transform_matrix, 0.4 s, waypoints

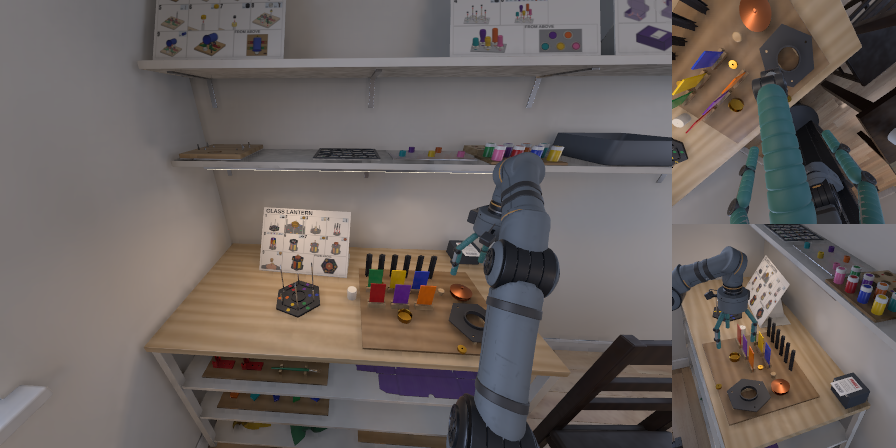R 553 -210 267, 0 0 -100, 0 -100 0, 128. Base. Camera 31 174 697, 88 5 -47, 5 -100 0
matrix: 1.000 -0.001 0.001 0.553 -0.001 -1.000 0.001 -0.210 0.001 -0.001 -1.000 0.267; gripper: 0.128
base: 0.000 0.000 0.000

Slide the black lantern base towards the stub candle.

matrix: 1.000 -0.001 0.002 0.553 -0.001 -1.000 0.001 -0.210 0.002 -0.001 -1.000 0.267
base: 0.058 0.000 0.000
